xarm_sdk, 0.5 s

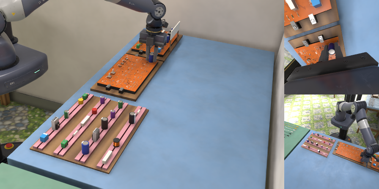R 453 500 36, 0 -1 -100, 98 21 0, 21. Base. Camera 1107 -740 696, -41 75 -52, 85 52 6
arm.set_servo_cartesian([452.6, 500.0, 36.4, -180.0, 0.3, 101.9])
arm.set_gripper_position(161)
base.move(0.0, 0.0, 0.0)

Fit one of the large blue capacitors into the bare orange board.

arm.set_servo_cartesian([452.1, 499.4, 37.6, -179.9, 0.4, 101.9])
arm.set_gripper_position(262)
